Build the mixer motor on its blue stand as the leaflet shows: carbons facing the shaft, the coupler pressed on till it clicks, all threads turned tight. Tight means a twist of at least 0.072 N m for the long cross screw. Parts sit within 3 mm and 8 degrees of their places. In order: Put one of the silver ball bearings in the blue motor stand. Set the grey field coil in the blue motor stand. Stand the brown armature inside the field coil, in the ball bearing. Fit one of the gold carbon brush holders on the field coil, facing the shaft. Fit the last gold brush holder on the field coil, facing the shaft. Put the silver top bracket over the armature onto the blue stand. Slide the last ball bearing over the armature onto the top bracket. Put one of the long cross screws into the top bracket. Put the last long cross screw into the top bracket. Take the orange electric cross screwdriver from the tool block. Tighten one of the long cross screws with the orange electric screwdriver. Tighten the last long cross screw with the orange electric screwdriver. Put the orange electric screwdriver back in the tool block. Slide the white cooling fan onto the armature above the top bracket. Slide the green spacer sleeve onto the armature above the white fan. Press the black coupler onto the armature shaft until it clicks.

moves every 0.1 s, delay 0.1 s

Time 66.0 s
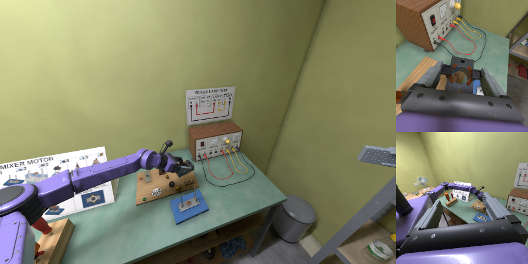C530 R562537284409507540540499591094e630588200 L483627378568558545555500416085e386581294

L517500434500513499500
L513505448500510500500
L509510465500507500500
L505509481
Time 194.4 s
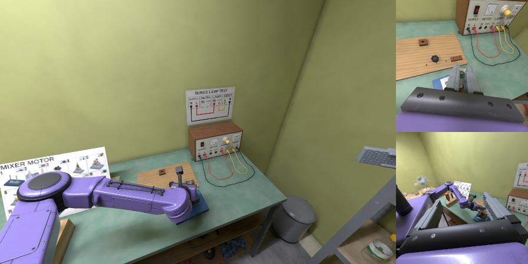C530 R562538284409507541541499591094e630589200 L487632358508557582600500490016e401580307

L499501500499500500515
hold
hold
hold
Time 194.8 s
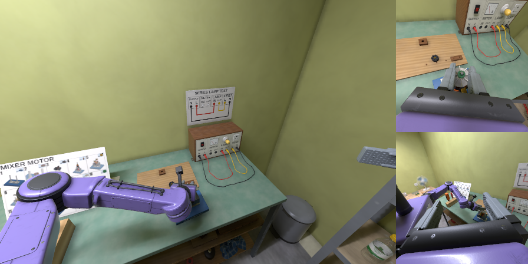C530 R562538284409507541541499591094e630589200 L487632358508558581600500490031e401580307

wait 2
L498489502
L495480506
L483480519500501500500
L471487533500503500500
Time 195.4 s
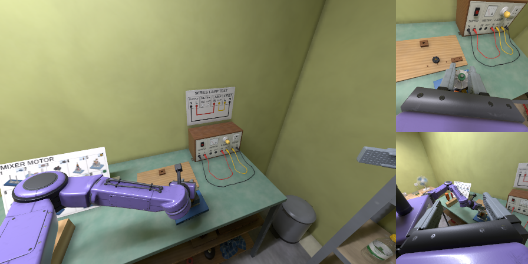C530 R562538284409507541541499591094e630589200 L485628360508558581599500490031e399579306

L460495545500503500500
L456502551500504500517
L458515549501504500500
L462530544501504500511
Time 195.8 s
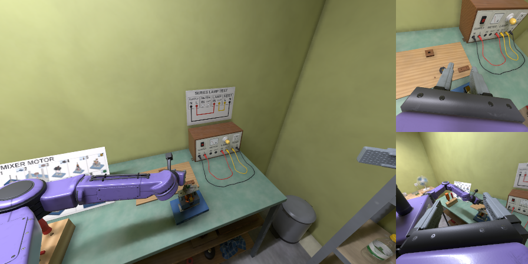C530 R562538284409507541541499591094e630589200 L473628374511558581599500486048e390580299

L469546535501504499500
L474557528500504499500
L478563524500504500500
L481563520500504500500
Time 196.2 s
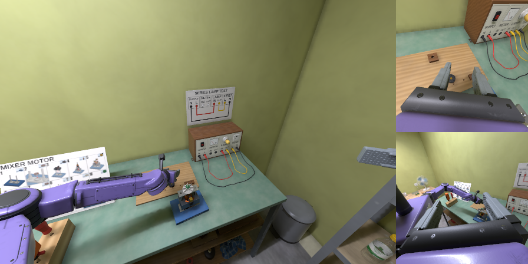C530 R562538284409507541541499591094e630589200 L463643385515558580598500482050e388586297

L486556515
L491544509
L497528503
L499515500
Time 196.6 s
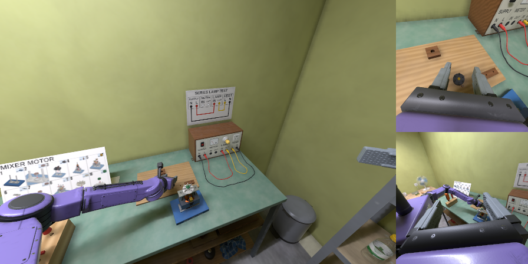C530 R562538284409507541541499591094e630589200 L460658389517558580598500480050e390591298

hold
hold
hold
L500500500
L500505500500501500500
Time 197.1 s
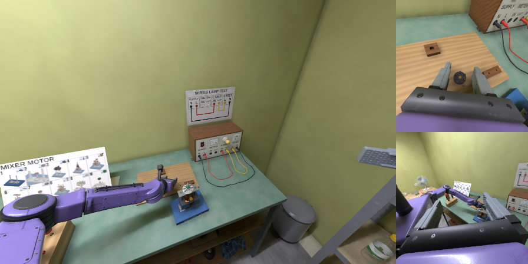C530 R562538284409507541541499591094e630589200 L459660389517558580598500480050e391592298

L500515501
L500522501
L501523500
L500517500
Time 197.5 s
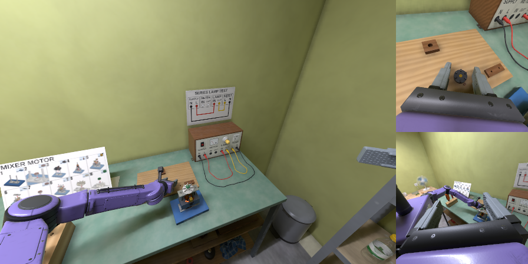C530 R562538284409507541541499591094e630589200 L460665389517558580598500479050e392594299

hold
L500504500
hold
L500500500500500500460
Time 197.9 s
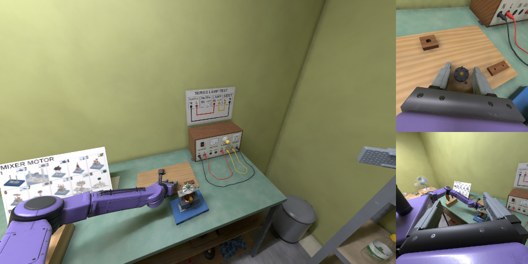C530 R562538284409507541541499591094e630589200 L460668389517557580598500479050e393595300

L500500500500500500460
L500500500500500500460
L500500500500500500490
L500500500500500500490
L500500500500500500490
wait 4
L500486500e495498496
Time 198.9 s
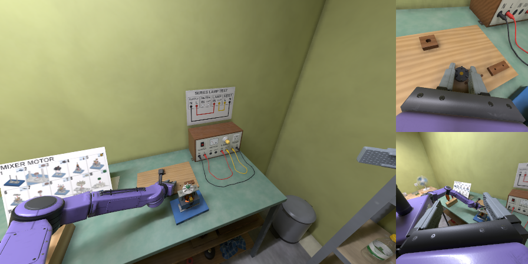C530 R562538284409507541541499591094e630589200 L460668389517557580598500479033e393595300

L500471499e492491495
L502453497
L505442494
L511436487500498500500
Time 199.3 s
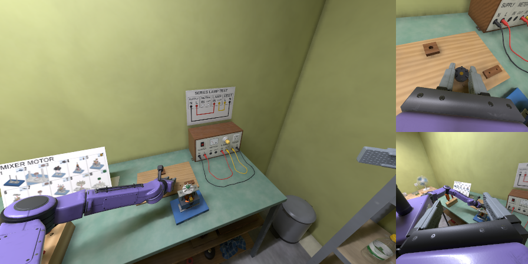C530 R562538284409507540541499591094e630589200 L460656389517557580598500479033e390591298

L518435480500497500500
L524438472500496500500
L529443465500495500500
L536457457500495500500
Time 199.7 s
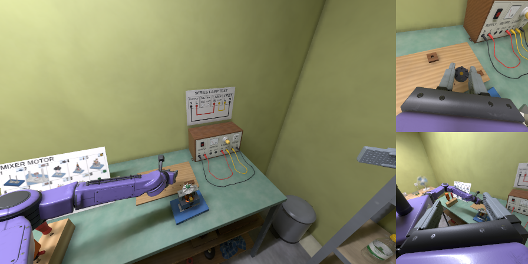C530 R562538284409507540541499591094e630589200 L467636381515557581598500482033e388584297

L542469451500495501500
L545477448500495501500
L544479448500495500500e531488524
L536486457500496500500
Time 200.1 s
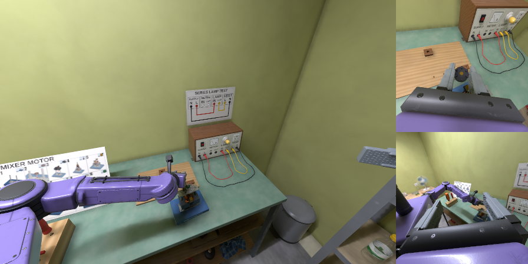C530 R562538284409507541541499591094e630589200 L480627365510557581599500488033e394579302

L526494469
L515500482
hold
hold
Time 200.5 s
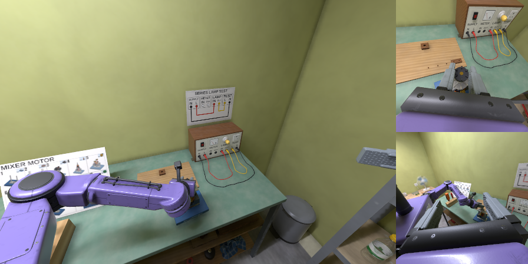C530 R562538284409507541541499591094e630589200 L487626358508557582599500490033e400578306

hold
hold
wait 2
L500502500
L500504500
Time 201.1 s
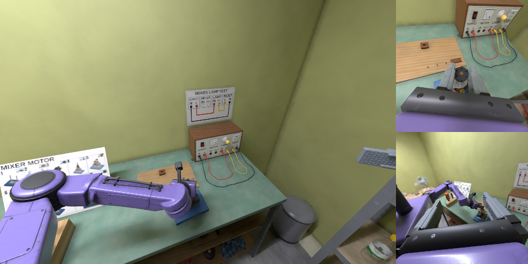C530 R562538284409507541541499591094e630589200 L487626357508557582599500490033e400578306

L500505500
L500506500
L500506501
L499507500
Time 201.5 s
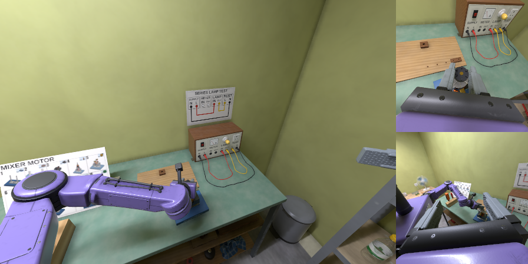C530 R562538284409507541541499591094e630589200 L487628357508557582599500490033e400579307

L499507500
L500507500
L500507500
L500507500
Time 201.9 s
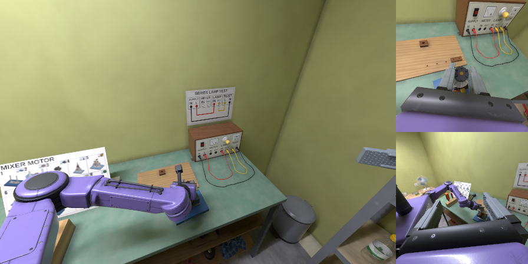C530 R562538284409507541541499591094e630589200 L487630358508557582599500490033e401580307

L500508500
L499511500
L499513501
L499515501
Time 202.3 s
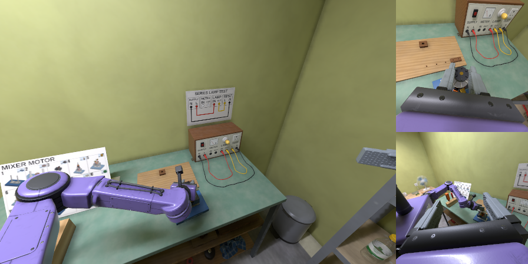C530 R562538284409507541541499591094e630589201 L487630358509555583599500490033e401580308

L500501502500500500500
L499501501498500500500
L499501502
hold
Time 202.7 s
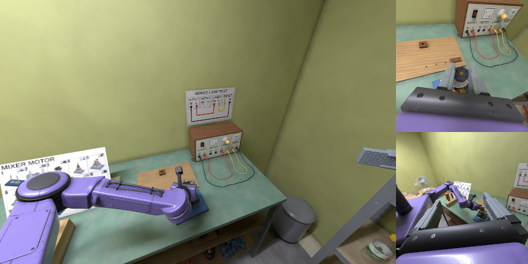C530 R562538284409507541541499591094e630589200 L487630358509556583599500489033e401580307

hold
hold
L499501500498500501500
L499500500
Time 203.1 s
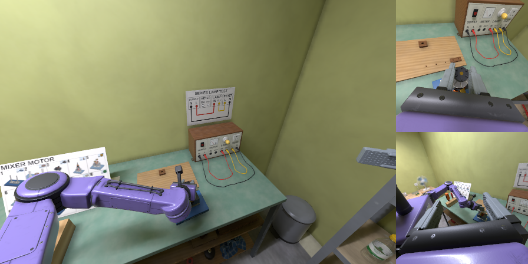C530 R562538284409507541541499591094e630589200 L487630358509556582599500489033e400580307

L499498500
hold
hold
hold
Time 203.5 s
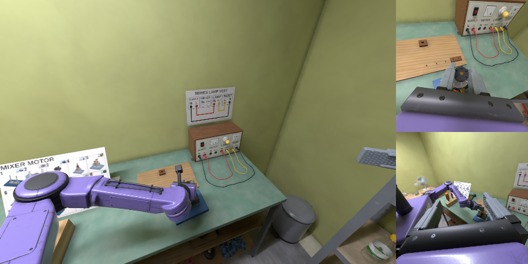C530 R562538284409507541541499591094e630589200 L487630357509558581599500489033e400579306

hold
L499499499
L499501499500500500514
hold
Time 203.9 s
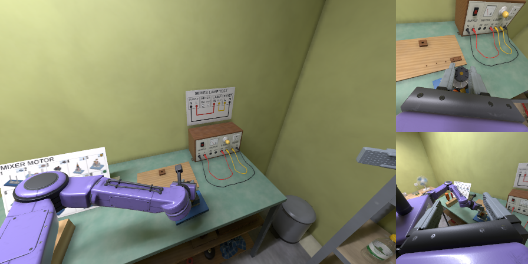C530 R562538284409507541541499591094e630589200 L487630358509558581599500489035e400580306

hold
hold
hold
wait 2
L500500500
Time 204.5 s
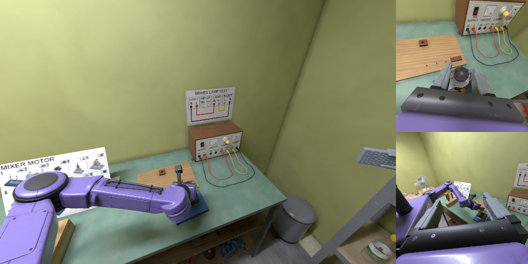C530 R562538284409507541541499591094e630589200 L487630358509558581599500489047e400580306

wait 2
L499490500
L495480501
L482475506501499500500
L467477512501498501500
L452481518500497501500
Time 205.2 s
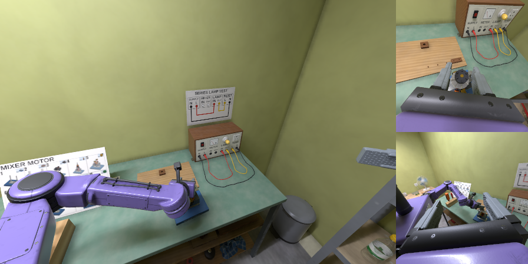C530 R562538284409507541541499591094e630589200 L484625358508557581599500490047e396577303

L442484522500496500507
L437486524500496500500
L436487524500496500507
L437487524
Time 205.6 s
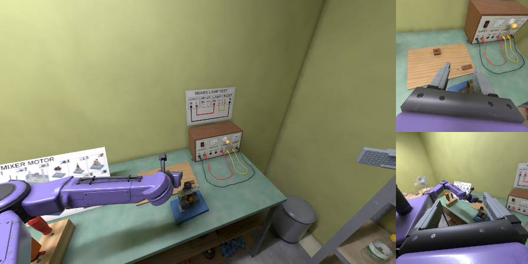C530 R562538284409507540541499591094e630589200 L466620365505557582600500494062e383578291

L439488523500497500519
L448490520501497500500
L459492515
L475495509
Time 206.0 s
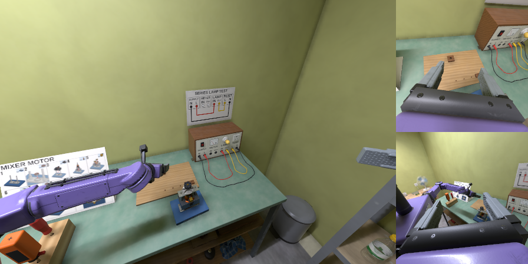C530 R562538284409507541541499591094e630589200 L448616372503557582600500497081e376580280

hold
hold
hold
hold
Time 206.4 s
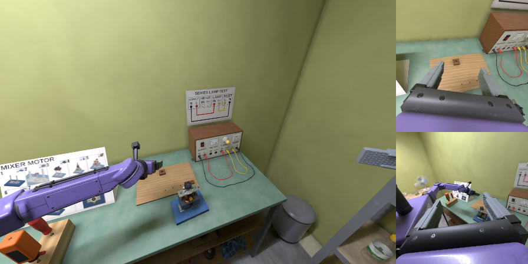C530 R562538284409507541541499591094e630589200 L443615374502557582600500497081e375580278

hold
hold
L500500500
hold
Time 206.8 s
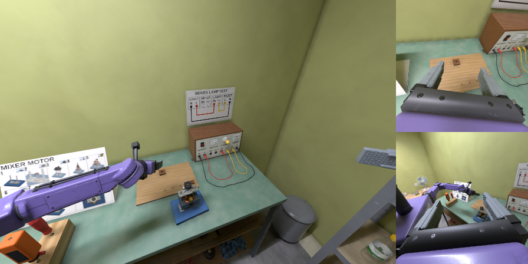C530 R562538284409507541541499591094e630589200 L443615374502557582600500498081e375580278

hold
hold
hold
hold
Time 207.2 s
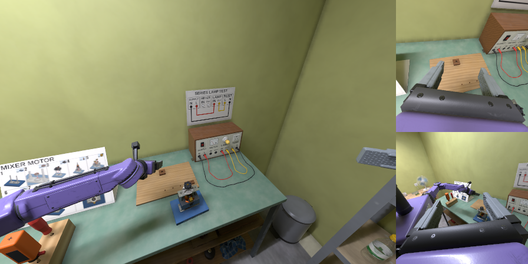C530 R562538284409507541541499591094e630589200 L443615374502557582600500498081e375580278

done
